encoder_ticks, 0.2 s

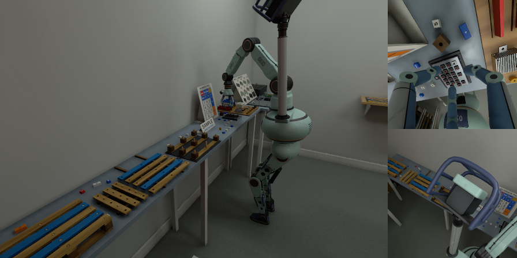R joints 19 34 104 9 45 116, 426 -137 894, -12 12 -99, -79 -61 2, 50, tips 0 -33 147, 29 17 147, -29 16 146. Torso joints 291. Base. Camera -328 1642 1433, 49 -79 -37, -85 -53 -2
2270,2432,3230,2155,2559,3367,50,0,-33,147,29,17,147,-29,16,146,291,0,0,2048

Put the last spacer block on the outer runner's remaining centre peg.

2267,2484,3156,2157,2587,3467,50,0,-33,147,29,17,146,-29,17,146,291,0,0,2048
